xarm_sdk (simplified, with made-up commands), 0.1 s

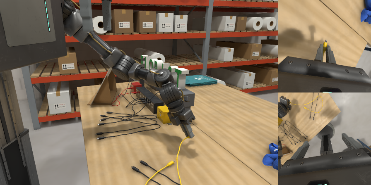R 381 -76 533, 0 0 -100, 0 -100 0, 110. L 639 228 80, 44 2 -90, 65 -70 30, 11. Base. Camera 580 -557 530, -19 93 -32, 98 20 -1
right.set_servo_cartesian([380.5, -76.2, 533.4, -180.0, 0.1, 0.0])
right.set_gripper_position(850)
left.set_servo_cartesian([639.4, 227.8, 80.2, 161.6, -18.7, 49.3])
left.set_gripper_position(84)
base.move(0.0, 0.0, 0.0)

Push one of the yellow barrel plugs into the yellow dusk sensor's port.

right.set_servo_cartesian([379.7, -76.4, 533.7, -180.0, 0.0, 0.0])
left.set_servo_cartesian([601.3, 276.9, 82.7, 156.0, -16.7, 55.5])
left.set_gripper_position(0)
base.move(0.2, 0.0, 0.0)
